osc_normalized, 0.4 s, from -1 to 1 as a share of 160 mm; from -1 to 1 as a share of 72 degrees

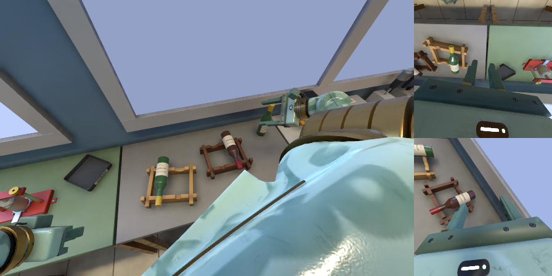R 272 -538 250, 81 17 -57, 50 -72 49, 73. L 370 132 248, 23 -20 -95, 68 73 1, 26. Base. Head -45 52. Camera 99 -53 689, 44 -43 -79, -71 -71 0

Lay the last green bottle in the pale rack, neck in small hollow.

[-0.227, -0.327, -0.250, 0.166, -0.027, -0.149, -0.33, 0.000, 0.000, 0.000, 0.000, 0.000, 0.000, 0.54, 0.000, 0.000, 0.000, 0.000, 0.000]
